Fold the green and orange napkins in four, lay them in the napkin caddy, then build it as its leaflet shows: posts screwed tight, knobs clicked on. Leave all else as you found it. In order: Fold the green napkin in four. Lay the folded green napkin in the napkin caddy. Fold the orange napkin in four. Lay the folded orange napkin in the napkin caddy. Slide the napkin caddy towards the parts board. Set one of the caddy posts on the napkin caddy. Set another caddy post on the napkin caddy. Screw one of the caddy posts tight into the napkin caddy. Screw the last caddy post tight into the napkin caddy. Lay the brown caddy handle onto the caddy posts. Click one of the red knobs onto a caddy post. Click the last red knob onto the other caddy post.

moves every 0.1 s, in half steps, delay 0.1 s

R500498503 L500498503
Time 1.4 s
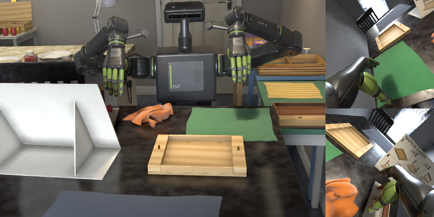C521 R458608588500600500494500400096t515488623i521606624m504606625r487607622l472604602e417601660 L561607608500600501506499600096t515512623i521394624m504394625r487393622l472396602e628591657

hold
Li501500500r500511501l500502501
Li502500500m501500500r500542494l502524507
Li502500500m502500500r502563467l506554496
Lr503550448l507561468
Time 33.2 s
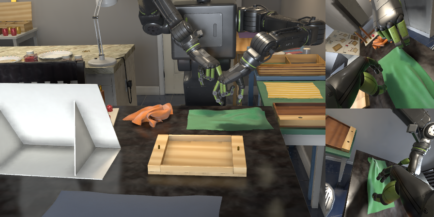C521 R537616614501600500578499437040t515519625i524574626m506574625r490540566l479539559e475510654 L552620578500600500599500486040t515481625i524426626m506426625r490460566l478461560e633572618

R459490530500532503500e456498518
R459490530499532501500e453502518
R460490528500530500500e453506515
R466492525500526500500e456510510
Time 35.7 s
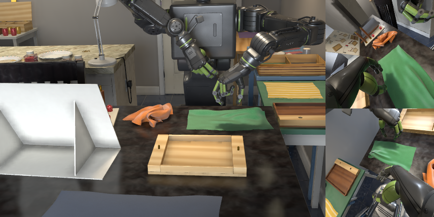C521 R547607641570557544506556417040t515519625i524574626m506574625r490540566l479539559e451522653 L552620578500600500599500486040t515481625i524426626m506426625r490460566l478461560e633572618

R547448510582560455500e479540487
R542444497588562455500e475544486
R535442485593564452500e472550486
R527442473598564454500e472552489
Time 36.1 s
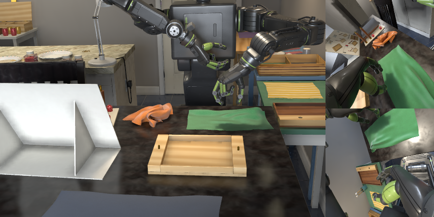C521 R558594640597505523504594465040t515519625i524574626m506574625r490540566l479539559e447530650 L552620578500600500599500486040t515481625i524426626m506426625r490460566l478461560e633572618

R518444462601564454500e472552491
R507450453603562454500e476550493
R497456446602560452500e477546494
R490466442602560452500e477544494
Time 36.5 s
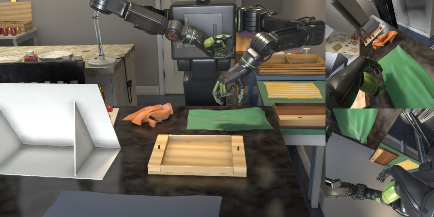C521 R560580626587473458543583535040t515519625i524574626m506574625r490540566l479539559e441540648 L552620578500600500599500486040t515481625i524426626m506426625r490460566l478461560e633572618

R482480442601558454500
R475490443598556456500
R469502446593556458500
R466514455589556459500
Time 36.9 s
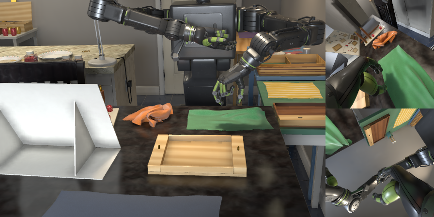C521 R554579611552499415583527550040t515519625i524574626m506574625r490540566l479539559e438547648 L552620578500600500599500486040t515481625i524426626m506426625r490460566l478461560e633572618

R463524463588556461500
R460532472585556463500
R459538482579554466500
R459544493575552471500
